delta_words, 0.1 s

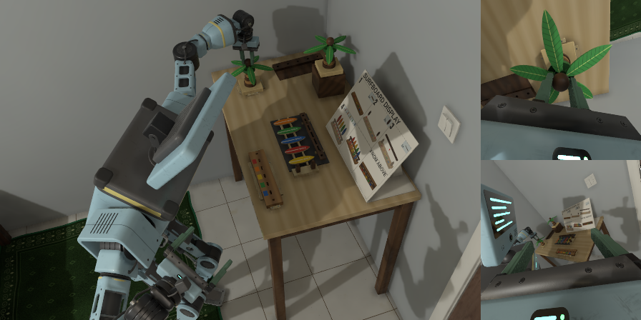R -172 943 571, 59 7 80, 73 39 -57, 110. L -89 1229 1700, 1 100 -1, -97 1 26, 31. Base. Camera 1379, -7 74 67, 99 10 0

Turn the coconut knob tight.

R right 0 tipaway 0 L down 1 away 1 cw 21 tipright 1 close 6 B500500500
